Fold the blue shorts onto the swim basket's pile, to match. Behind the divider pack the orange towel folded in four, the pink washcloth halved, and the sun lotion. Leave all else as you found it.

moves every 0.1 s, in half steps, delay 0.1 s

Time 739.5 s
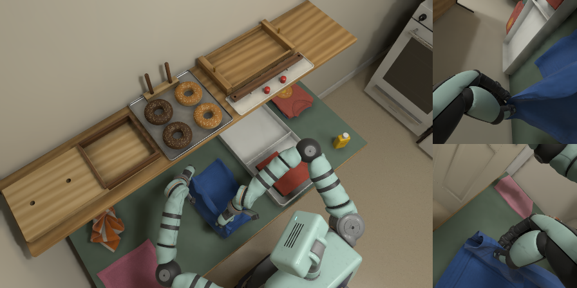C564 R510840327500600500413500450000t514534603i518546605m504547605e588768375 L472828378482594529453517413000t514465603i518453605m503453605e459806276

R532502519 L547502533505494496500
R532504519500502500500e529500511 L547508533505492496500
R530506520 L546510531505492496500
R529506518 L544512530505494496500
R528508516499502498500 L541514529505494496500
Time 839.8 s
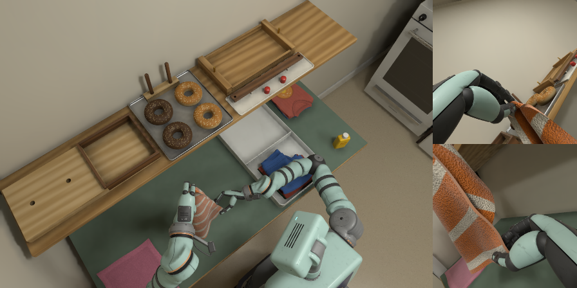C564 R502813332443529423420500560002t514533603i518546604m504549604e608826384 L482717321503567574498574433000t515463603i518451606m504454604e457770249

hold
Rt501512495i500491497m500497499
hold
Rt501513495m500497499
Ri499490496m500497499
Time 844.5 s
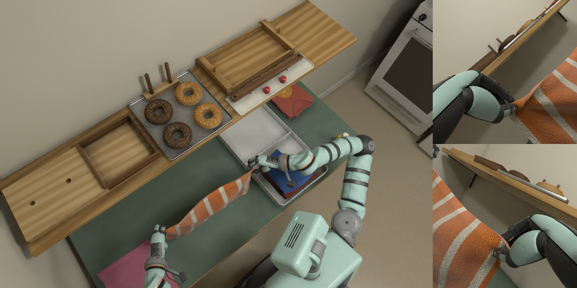C564 R533782362446584494422452540000t515535603i519546605m503544604e640780383 L456772303499583555513555417000t515464603i518452606m504454603e454809219

R503478501516500497500 L504534499496498499500
R502486499 L502518499
R504494499503500501500
hold
L504496499
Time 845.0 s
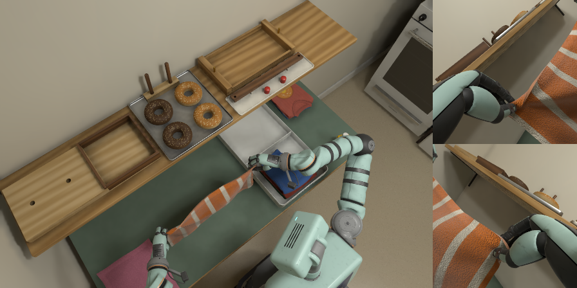C564 R533778362447585501421450536000t515535603i519546605m503544604e639778383 L456778303499585553514553416000t515464603i518452606m504454603e455813218

hold
hold
hold
hold
hold
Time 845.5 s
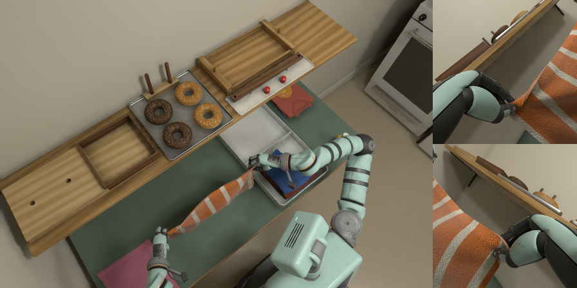C564 R533778362447585501421450536000t515535603i519546605m503544604e639778383 L456778303499585553514553416000t515464603i518452606m504454603e455813218

hold
hold
hold
hold
hold
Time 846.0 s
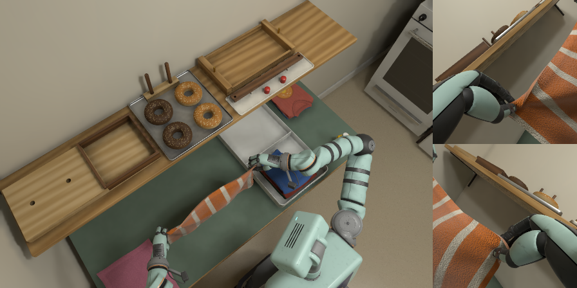C564 R533778362447585501421450536000t515535603i519546605m503544604e639778383 L456778303499585553514553416000t515464603i518452606m504454603e455813218

hold
hold
hold
hold
hold
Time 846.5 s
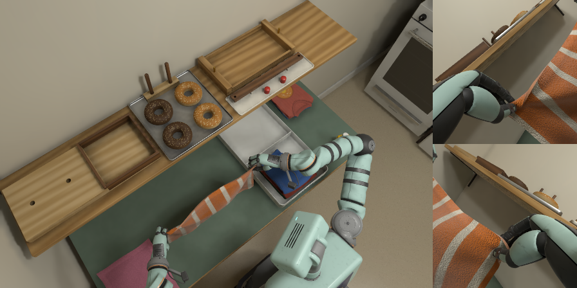C564 R533778362447585501421450536000t515535603i519546605m503544604e639778383 L456778303499585553514553416000t515464603i518452606m504454603e455813218

hold
hold
hold
hold
hold
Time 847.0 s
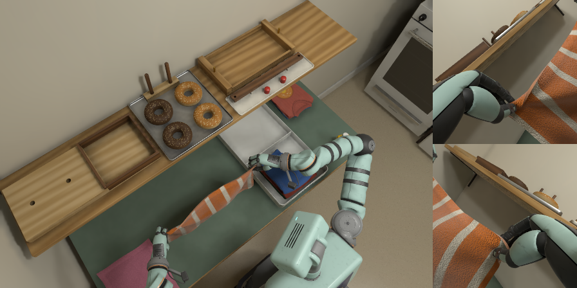C564 R533778362447585501421450536000t515535603i519546605m503544604e639778383 L456778303499585553514553416000t515464603i518452606m504454603e455813218

hold
R508504497501502497500 L504504494
R513512496503502497500 L507512489
R515514493503502497500 L509516489499500498500
R515514493503502495500 L509516489497500499500
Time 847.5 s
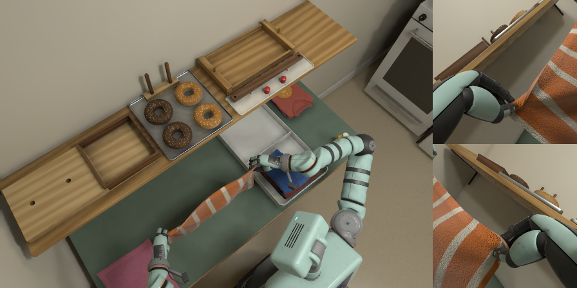C564 R535781362448585503421450536000t515535603i519546605m503544604e641778383 L457780302500585553514553416000t515464603i518452606m504454603e455816217

R515514495 L507514489
R515514493503502497500 L507514489497502499500
R515514493503502495500 L507514489497502499500
R512514498503502495500 L504516492
R498520513503504497500 L493520511498498501500e501520515
